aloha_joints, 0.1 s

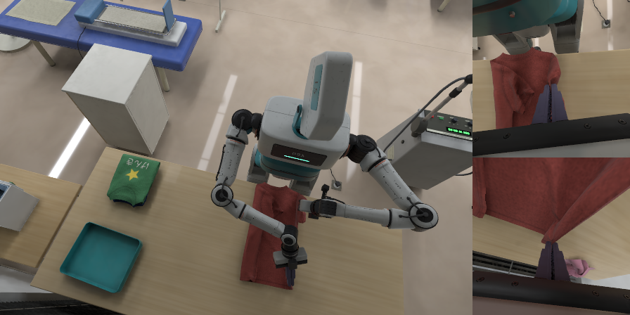R joints 72 5 -92 83 -141 64 -114, 565 108 838, 56 26 -79, -40 92 3, 2. L joints 97 43 -109 134 -80 66 -90, 241 102 876, -25 -18 -95, -12 98 -16, 3. Torso joints 349. Base. Camera 680 -133 2100, -45 -9 -89, -25 97 2
[1.695, 0.759, -1.905, 2.332, -1.396, 1.153, -1.566, 0.03, 1.258, 0.089, -1.602, 1.447, -2.458, 1.117, -1.997, 0.02, 0.349, 0.000, 0.000, 0.000]

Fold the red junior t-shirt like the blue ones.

[1.681, 0.650, -1.869, 2.291, -1.387, 1.141, -1.515, 0.01, 1.263, 0.148, -1.592, 1.482, -2.415, 1.085, -2.039, 0.01, 0.348, 0.000, 0.000, 0.000]
